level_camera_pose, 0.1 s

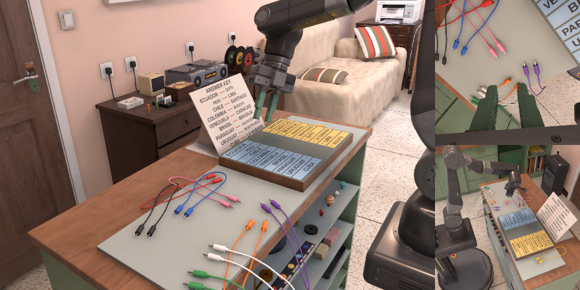R 103 338 885, -27 90 -35, 91 36 22, 22. Base. Camera 562, -2 43 90, 100 4 0
R526585471473590465591536522022 B500500500

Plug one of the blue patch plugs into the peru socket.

R511588464469585457593536503022
